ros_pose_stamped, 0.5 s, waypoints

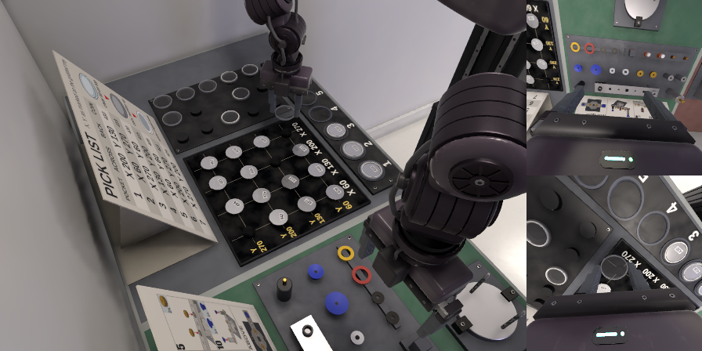R 273 -241 61, 0 0 -100, -70 71 0, 50. L 417 285 237, 0 0 -100, 0 100 0, 110. Base. Camera 658 396 742, -28 -55 -79, -88 47 -2
right_pose: {position: {x: 0.2729, y: -0.2411, z: 0.0607}, orientation: {x: -0.381, y: 0.925, z: -0.001, w: 0.002}}
right_gripper: {position: 0.0499}
left_pose: {position: {x: 0.4170, y: 0.2855, z: 0.2366}, orientation: {x: 0.000, y: -1.000, z: 0.001, w: 0.001}}
left_gripper: {position: 0.1100}
base: {forward: 0.0000, left: 0.0000, turn_left: 0.000}

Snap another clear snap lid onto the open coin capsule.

right_pose: {position: {x: 0.1877, y: -0.1671, z: 0.0557}, orientation: {x: -0.382, y: 0.924, z: -0.001, w: 0.000}}
right_gripper: {position: 0.0416}
left_pose: {position: {x: 0.4173, y: 0.2855, z: 0.2363}, orientation: {x: 0.000, y: -1.000, z: 0.001, w: 0.001}}
base: {forward: -0.0002, left: -0.0002, turn_left: 0.000}
